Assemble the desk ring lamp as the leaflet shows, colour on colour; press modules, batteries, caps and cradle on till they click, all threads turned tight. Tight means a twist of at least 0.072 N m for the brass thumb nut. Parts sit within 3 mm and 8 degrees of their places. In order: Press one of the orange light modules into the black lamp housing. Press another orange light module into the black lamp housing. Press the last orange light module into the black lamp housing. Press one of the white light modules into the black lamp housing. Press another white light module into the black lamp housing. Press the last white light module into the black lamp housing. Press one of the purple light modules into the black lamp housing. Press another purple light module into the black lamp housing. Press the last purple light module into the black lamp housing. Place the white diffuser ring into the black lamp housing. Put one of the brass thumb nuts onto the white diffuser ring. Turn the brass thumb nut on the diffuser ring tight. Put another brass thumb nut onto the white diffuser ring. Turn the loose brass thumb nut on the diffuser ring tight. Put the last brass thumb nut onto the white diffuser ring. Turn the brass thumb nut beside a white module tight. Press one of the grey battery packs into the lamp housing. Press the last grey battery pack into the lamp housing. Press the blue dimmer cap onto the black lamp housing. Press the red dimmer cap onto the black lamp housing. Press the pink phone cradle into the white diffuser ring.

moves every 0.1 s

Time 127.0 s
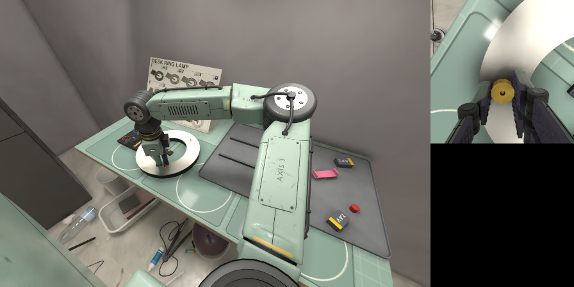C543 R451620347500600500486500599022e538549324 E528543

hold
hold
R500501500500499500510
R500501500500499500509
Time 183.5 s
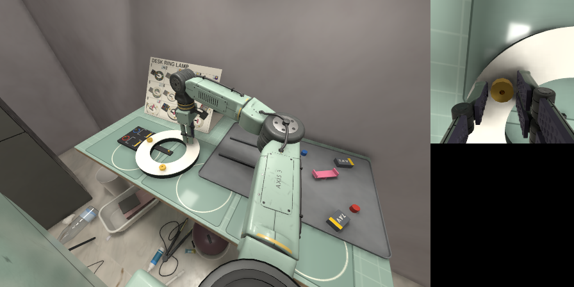C543 R473619387499600499478499402031e540569328 E528543

R499500500501441501500e498503502
R500500500501440501500
R500500500501441501500e501503500
R500500500500445501481
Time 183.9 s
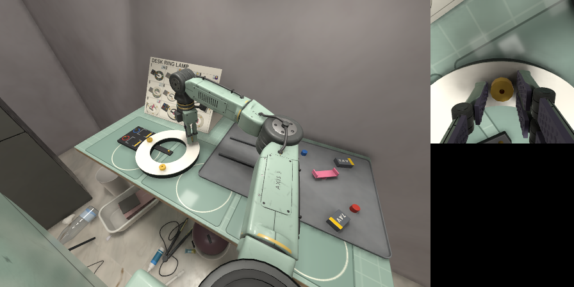C543 R473619387499600499562500421031e540571329 E528543

R500500500500465500500
R500500500500487500500
hold
hold
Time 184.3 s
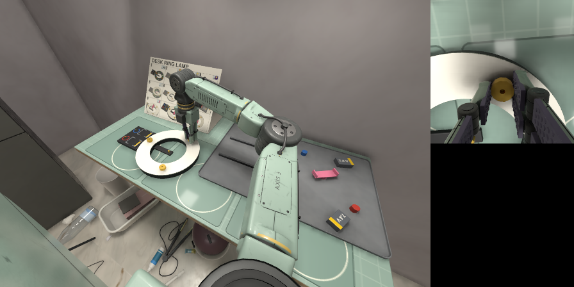C543 R473619387499600499583500445023e540572329 E528543

hold
R500500500500504500500
R500500500500525499500e499495500
R500500500500547499500
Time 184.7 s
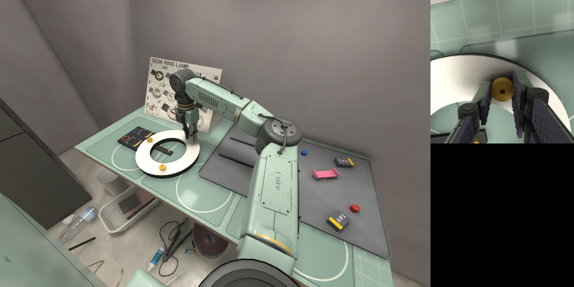C543 R473619387499600499574500433022e540572329 E528543

R500500500500558499500e501496499
R500500500499560499500
R500500500499559499500e498494500
R501500500499560499500
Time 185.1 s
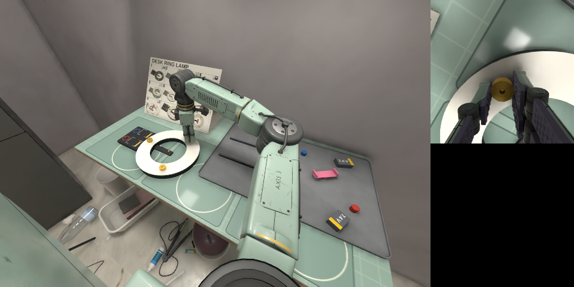C543 R473619387499600499496499400022e540570328 E528543

R501500500499561499500e500495499
R501500499499560499500
R501500499499559500500e501495499
R500500499499559500500
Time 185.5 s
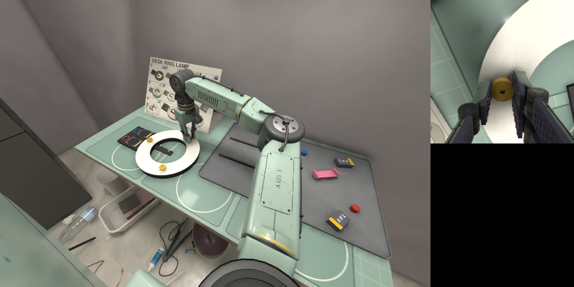C543 R473619387499600500419499442022e541568328 E528543

R500500499499559499500e498495500
R500500499499559499500
R500500499499560500500e500494499
R500500498499559500500
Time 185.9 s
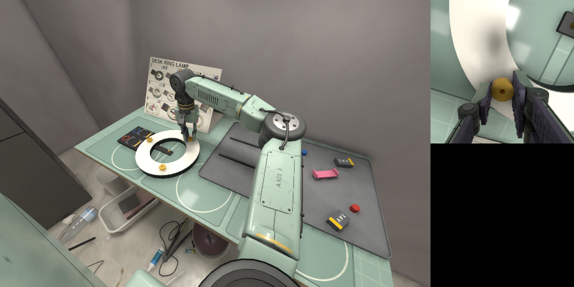C543 R473619387499600499403499526022e541566328 E528543

R500500498499560499500e499493499
R499500498499559499500
R499500499499561499500e498492499
R499500499499560500500
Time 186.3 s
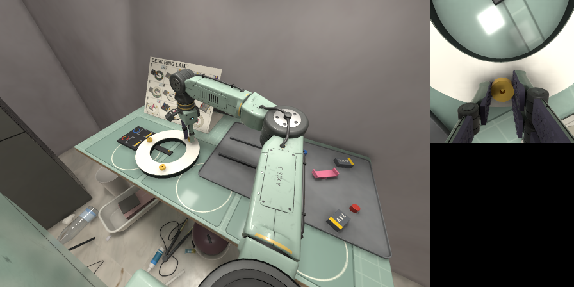C543 R473619387499600500461500592022e541563327 E528543

R499500499499559500500e499493499
R499500499499556499500
R499500500499535500500
R499500500499512500500
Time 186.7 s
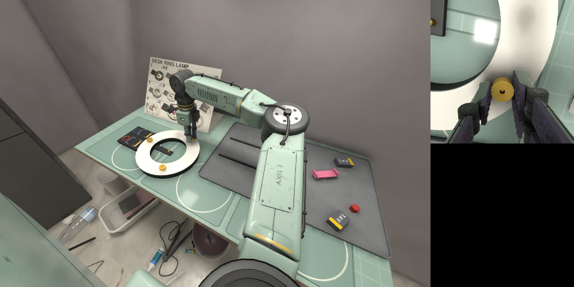C543 R473619387500600500532500595022e540561327 E528543

hold
hold
R499500500499500501510
R499500500499500501509
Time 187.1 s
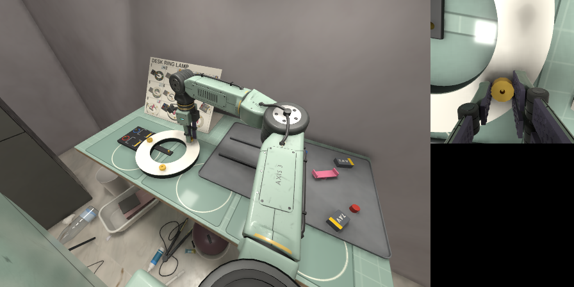C543 R473619387499600499534501594024e540561327 E528543

hold
hold
R500500500500487500500e499498500
R500500500501463500500
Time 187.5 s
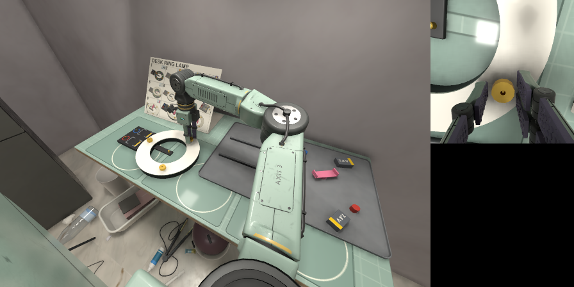C543 R473619387499600499527502596031e540561327 E528543

R500499500501446500500e501506501
R501500500500441500500
R501500500500441501500e501506501
R500500500500441501500
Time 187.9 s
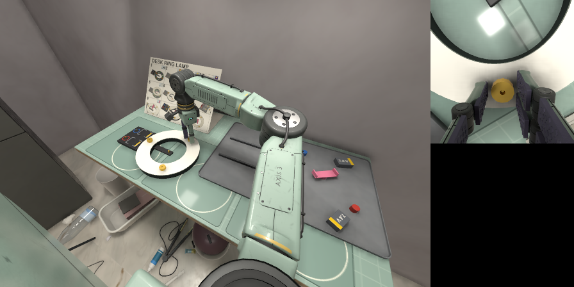C543 R473619387499600499446501584031e540564327 E528543

R500500500500440501500e500505501
R500501500500440500500
R500500501501440500500e499504501
R500500500501440501500
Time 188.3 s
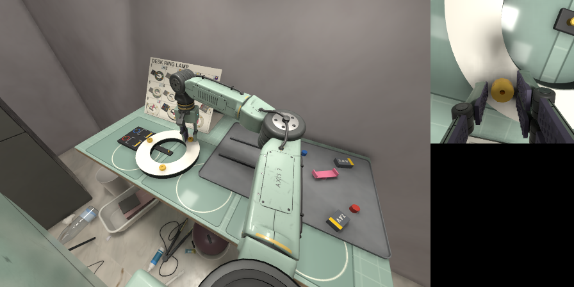C543 R473619387500600499401500510031e540567328 E528543

R500500500500441501500e501504500
R500500500500440500500
R500500501501440500500e499503501
R500500500501439501500
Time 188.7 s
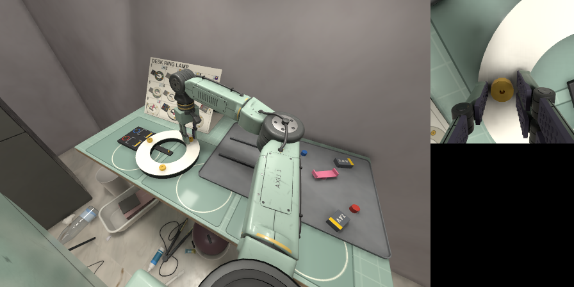C543 R473619387500600499429499430031e540569328 E528543

R500500500500439501500e499504501
R500500500500440500500
R500500500501441500500e499502501
R499500500500441501500
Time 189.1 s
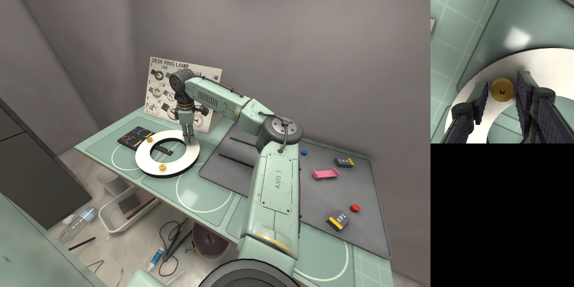C543 R473619387500600499510499401031e540570328 E528543

R500500500500439501500e499502501
R500501500500441501500
R500500500501454501481
R500500500501477500500
